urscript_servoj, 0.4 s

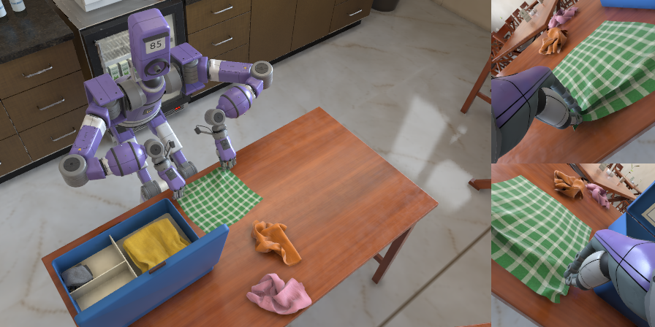R joints 115 53 -86 135 45 -82 77, 473 -117 37, 1 0 -100, 99 12 1, 0, tips 14 42 125, 22 49 125, 4 48 125, -12 47 122. L joints 131 51 -103 136 47 -76 86, 468 110 36, 1 0 -100, -99 13 -1, 0, tips 16 -38 125, 21 -53 126, 3 -49 127, -13 -47 121. Torso joints 261. Base. Camera 1441 -579 1486, -49 41 -77, 61 79 3
servoj([2.0073, 0.9311, -1.5014, 2.3649, 0.7888, -1.4297, 1.3499]) # right
rq_move(255) # right
set_thumb([0.014, 0.042, 0.125]) # right
set_index([0.022, 0.049, 0.125]) # right
set_middle([0.004, 0.048, 0.125]) # right
set_ring([-0.012, 0.047, 0.122]) # right
servoj([2.2805, 0.8966, -1.8049, 2.3770, 0.8157, -1.3184, 1.4945]) # left
rq_move(255) # left
set_thumb([0.016, -0.038, 0.125]) # left
set_index([0.021, -0.053, 0.126]) # left
set_middle([0.003, -0.049, 0.127]) # left
set_ring([-0.013, -0.047, 0.121]) # left
set_torso([0.261])
set_base([0.000, 0.000, 0.0000])

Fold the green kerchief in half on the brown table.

servoj([2.0309, 0.9239, -1.4789, 2.3619, 0.8357, -1.4515, 1.3376]) # right
set_thumb([0.015, 0.045, 0.124]) # right
set_index([0.021, 0.049, 0.125]) # right
set_middle([0.004, 0.050, 0.125]) # right
set_ring([-0.012, 0.051, 0.122]) # right
servoj([2.3040, 0.8963, -1.7817, 2.3712, 0.8686, -1.3274, 1.4724]) # left
set_thumb([0.016, -0.052, 0.121]) # left
set_index([0.021, -0.045, 0.123]) # left
set_middle([0.004, -0.044, 0.123]) # left
set_base([0.000, 0.000, -0.0001])
